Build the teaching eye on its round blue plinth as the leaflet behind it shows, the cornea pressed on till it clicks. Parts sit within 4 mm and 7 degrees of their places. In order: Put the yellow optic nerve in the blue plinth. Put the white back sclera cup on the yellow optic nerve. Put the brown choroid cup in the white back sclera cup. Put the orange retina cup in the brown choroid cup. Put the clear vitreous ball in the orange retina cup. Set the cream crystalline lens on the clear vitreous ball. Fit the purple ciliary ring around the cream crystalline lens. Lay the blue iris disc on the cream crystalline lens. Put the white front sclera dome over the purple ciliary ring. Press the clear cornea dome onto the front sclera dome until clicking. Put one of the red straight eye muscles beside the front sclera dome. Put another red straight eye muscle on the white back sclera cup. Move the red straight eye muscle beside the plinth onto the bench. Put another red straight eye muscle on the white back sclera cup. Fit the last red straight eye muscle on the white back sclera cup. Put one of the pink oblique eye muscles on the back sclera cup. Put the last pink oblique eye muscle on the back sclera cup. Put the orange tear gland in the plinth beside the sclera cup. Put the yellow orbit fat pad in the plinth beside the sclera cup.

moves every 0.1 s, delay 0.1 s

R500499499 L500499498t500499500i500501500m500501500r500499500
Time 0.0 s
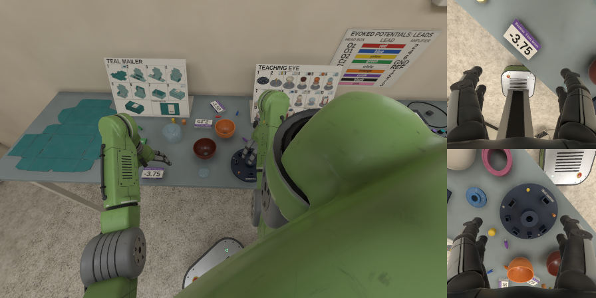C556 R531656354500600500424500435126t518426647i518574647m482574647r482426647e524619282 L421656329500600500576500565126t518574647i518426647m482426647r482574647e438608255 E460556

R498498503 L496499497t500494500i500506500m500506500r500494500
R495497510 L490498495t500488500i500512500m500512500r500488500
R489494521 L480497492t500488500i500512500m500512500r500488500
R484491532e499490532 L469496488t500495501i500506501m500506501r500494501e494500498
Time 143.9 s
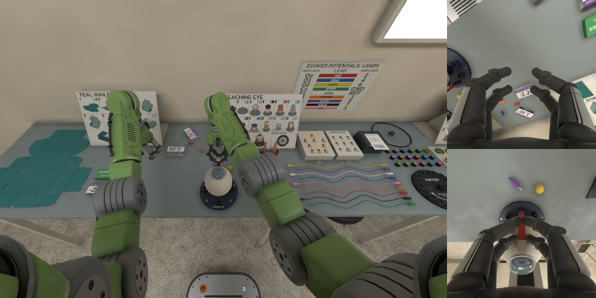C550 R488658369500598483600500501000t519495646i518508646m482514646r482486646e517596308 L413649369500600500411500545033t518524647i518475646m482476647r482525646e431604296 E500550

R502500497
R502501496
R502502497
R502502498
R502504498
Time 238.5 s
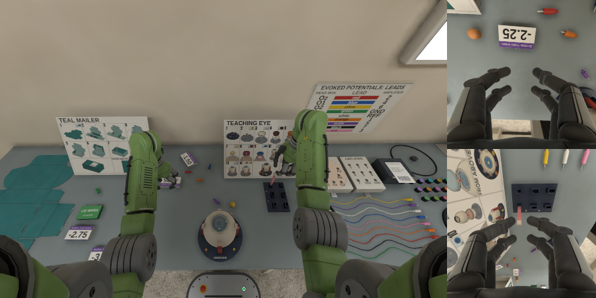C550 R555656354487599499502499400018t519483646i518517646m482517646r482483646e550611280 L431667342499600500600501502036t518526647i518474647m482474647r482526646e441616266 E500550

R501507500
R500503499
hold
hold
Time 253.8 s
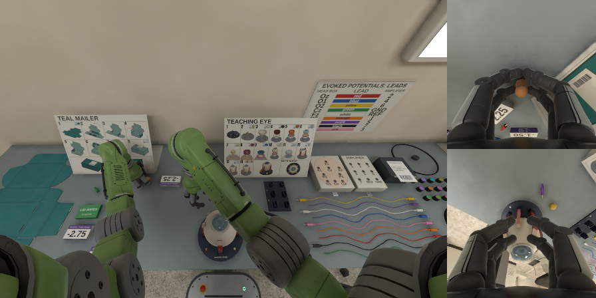C550 R476648317509599488578500562018t519483647i518517647m482517646r482483646e521601268 L396691358510599507445500584005t518512645i518491644m482482647r482518647e424628284 E500550

R511501504 L501487499r500496500
R521502509500502500500 L505477499m500503499r500495499
R532503515500504500500 L513467497500499500500m500504499
R540504520500507499500 L523462495499497500500
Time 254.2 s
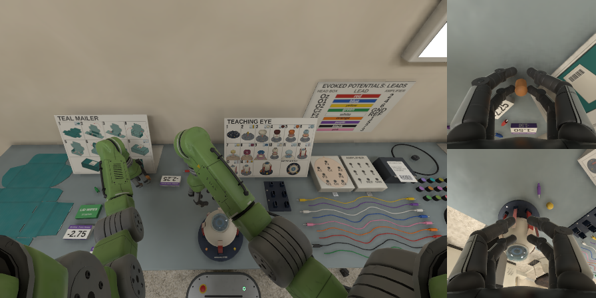C550 R481648319509599488579501561018t519483647i518517647m482517646r482483646e523602268 L397685358510599507445500583015t518516646i518485647m482482648r482518648e425627284 E500550

R544505521500510499500 L533462493499495500500m500505498r500495498
R544505522500512500500 L541467492499493500500
R544505522501513500500e513507509 L546474491499493500500m500506498r500494498
R544505522501513499500 L549483490499493499500m500506498
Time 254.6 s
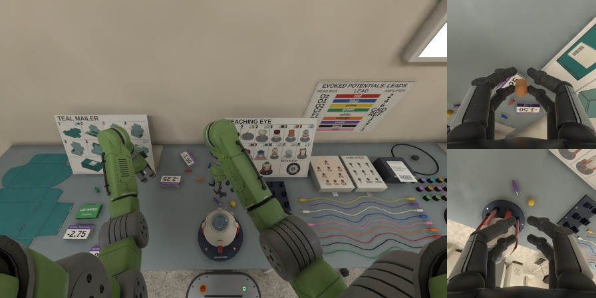C550 R500651330506599486588501547018t519483647i518517647m482517646r482483646e530605271 L412669355508599508438499578015t518516646i518484647m482482647r482518647e433625279 E500550

R544505522501513499500 L551490489499492499500
R544505522501513499500 L551495489499493499500m500507498r500494498
R545506522500513499500 L548497490500495499500
R544506522500513499500e513498516 L540499492500497499500r500493498
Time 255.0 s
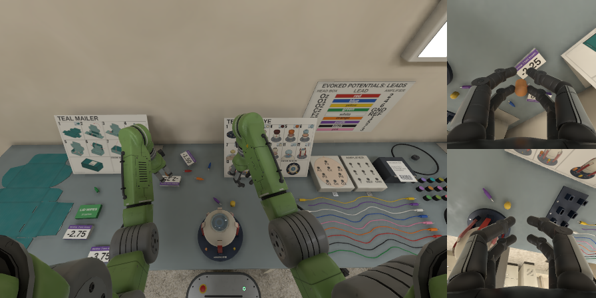C550 R517653339505599485595500531018t519483647i518517647m482517646r482483646e534606275 L431665351508599508431499572015t518516646i518484647m482482647r482517647e439627274 E500550

R544505522501513499500e514495516 L528500494m500508497r500493497
R544505522501513500500e515495517 L516500496
R544506522501512500500e516494519 L507500497
R543505522501509499500e516495520 Lm500509497r500492497
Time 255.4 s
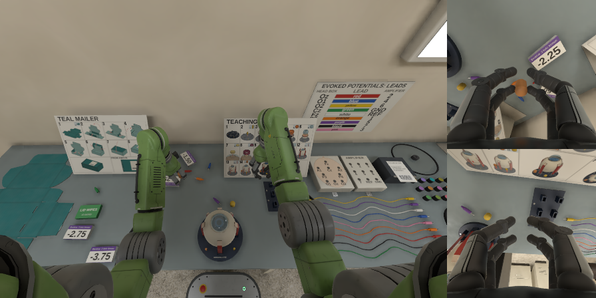C550 R539657351501599484600501509018t519483647i518517647m482517646r482483646e542604285 L444665349508599509429500570015t518516646i518484647m482482647r482518647e443629271 E500550

R540505521502506499500e515496521 L500499499
R534504517e513498518
R524502512501501499500 Lm500509497r500491497
R514501506
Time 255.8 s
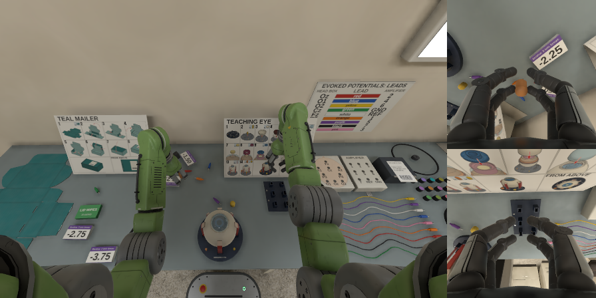C550 R554659358500599484600500501018t519483647i518517647m482517646r482483646e547602291 L444664349508599509429500570015t518516646i518484647m482483647r482518647e443629271 E500550

Lm500510497
R500499499501500500500 Lr500490497
hold
hold
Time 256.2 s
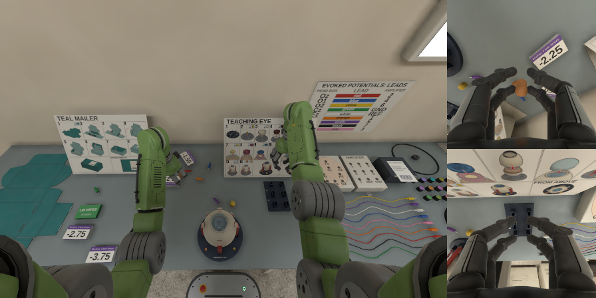C550 R557659360500599485600500501018t519483647i518517647m482517646r482483646e549602293 L444664349509599509429500570015t518516646i518484647m482483647r482518647e443628271 E500550

Lr500489497
Lm500511496
R498500499 L499500499
hold
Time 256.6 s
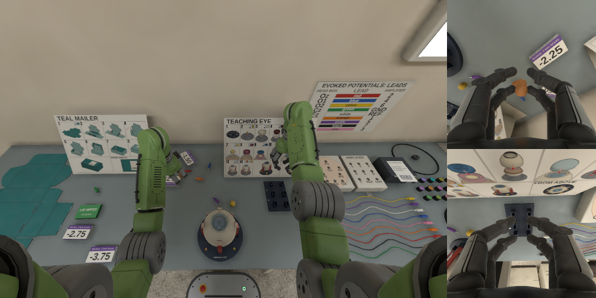C550 R557659360500599485600500501018t519483647i518517647m482517646r482483646e548602293 L444664349508599509429500570015t518516646i518484647m482483647r482517647e442628271 E500550

L499499499r500489496
R500499499 Lm500512496r500488496
hold
B499500500
B492499500
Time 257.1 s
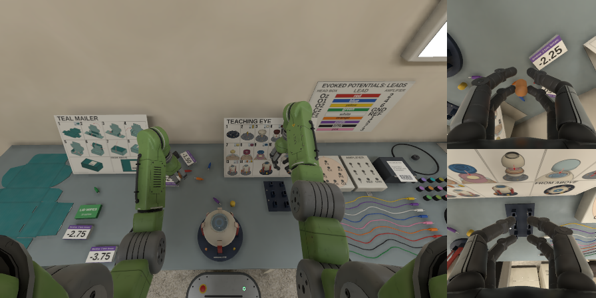C550 R557659360500599485600500501018t519483647i518517647m482517646r482483646e548602293 L444664349509599509429500570015t518516646i518484647m482483647r482517647e443628271 E500550

Lr500487495 B478498500
Lm500513496 B463496501
B451495501
B445495501
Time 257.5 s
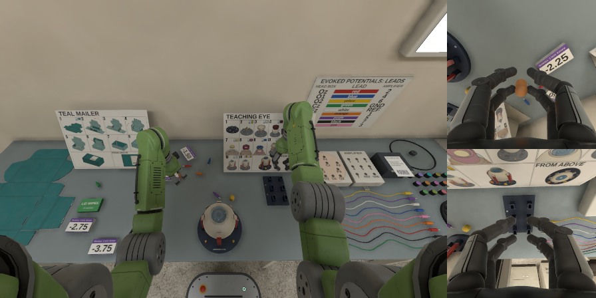C551 R557659358501599484600500501018t519483647i518517647m482517646r482483646e548602291 L444665347509599508429501570015t518516646i518484647m482483647r482517647e443628269 E500550

Lr500487495 B444495501
Lm500514495 B449495501
B459496501
Lr500486495 B473497500
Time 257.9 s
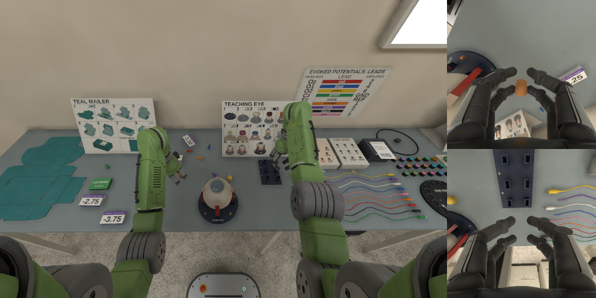C550 R557658362500599485600500501018t519483647i518517647m482517646r482483646e548602297 L444664351508599509429500570015t518516646i518484647m482483647r482517647e442629275 E500550

B488499500
hold
Lm500515494
hold
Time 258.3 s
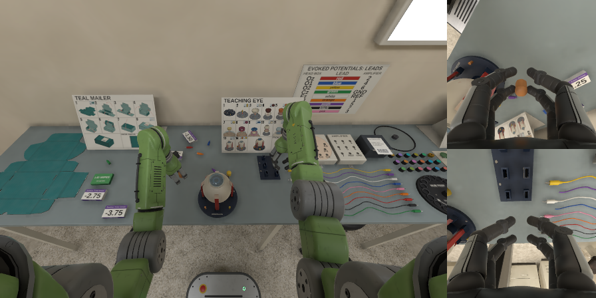C550 R557659361500599485600500501018t519483647i518517647m482517646r482483646e548602293 L444665349508599508429500570015t518516646i518484647m482483647r482517647e442628271 E500550

hold
Lm500515494r500485495
hold
hold
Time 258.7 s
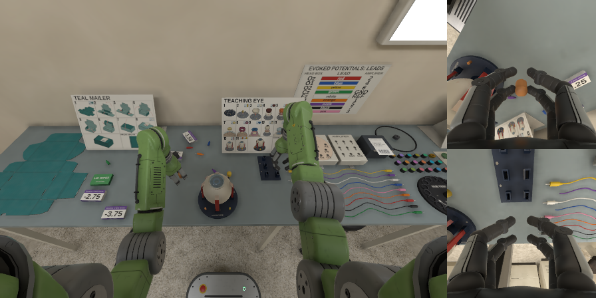C550 R557659361500599485600500501018t519483647i518517647m482517646r482483646e548602293 L444664349508599509429500570015t518516646i518484647m482483647r482517647e442629271 E500550

Lm500515494r500485494
Lr500484494
Lm500516494
hold
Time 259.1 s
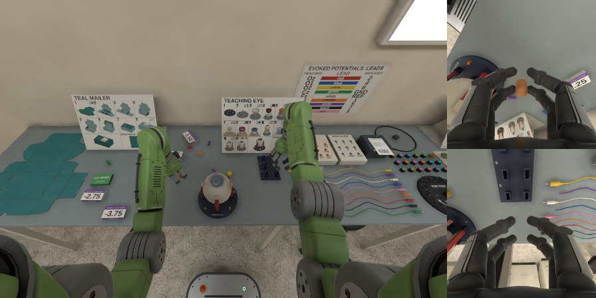C550 R557659360500599484600500501018t519483647i518517647m482517646r482483646e548602293 L444664349509599508429500570015t518516646i518484647m482483647r482517647e443628271 E500550

hold
L503502493
L507506488
L512512482r500483493
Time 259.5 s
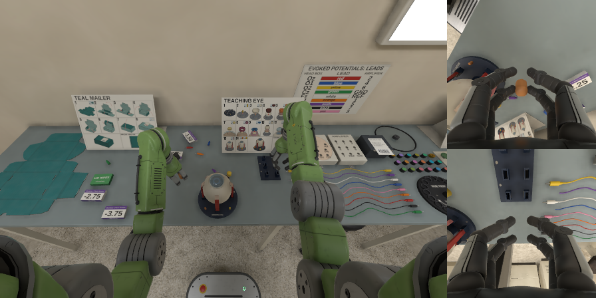C550 R557659361500599485600500501018t519483647i518517647m482517646r482483646e548602293 L445666347509599509429500570015t518516646i518484647m482483647r482517647e443630269 E500550

L517516475
L522518468e505509467
L524517463r500483493
L525514460m500517493
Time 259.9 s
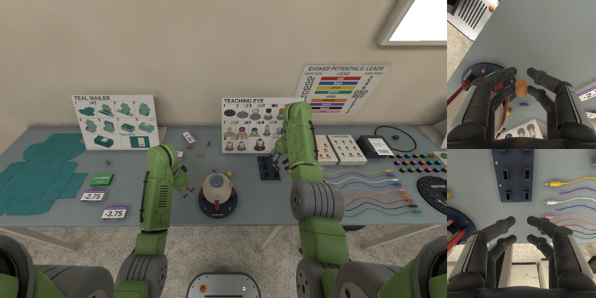C550 R557660361500599485600500501018t519483647i518517647m482517646r482483646e548602293 L454674334508599509429500570015t518516646i518484647m482483647r482517647e445635254 E500550

L524511460
L522509466r500482493
L520509474
L519508488
